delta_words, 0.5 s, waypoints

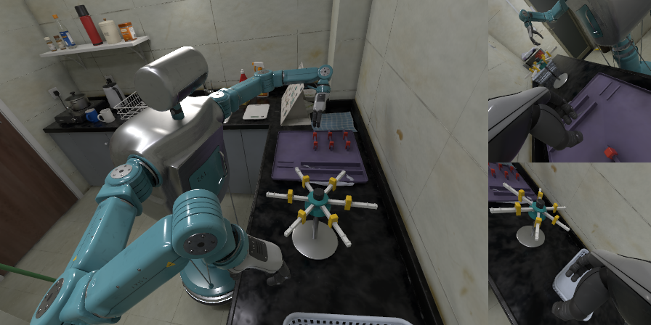R -45 454 207, -26 97 3, 96 26 5, 52, tips 15 14 124, 21 80 125, 4 80 125. L 273 581 965, -1 100 -1, 29 1 96, 23, tips 15 -28 125, 24 -65 126, 7 -66 126. Base. Camera 766, -9 62 78, 99 14 0

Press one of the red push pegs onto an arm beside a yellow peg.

R right 0 open 1t500500500i500500500m500500500 L right 9 down 101 away 27 tipaway 1 ccw 3 tipright 1 close 1t500500500i500500500m500499500 B500500500
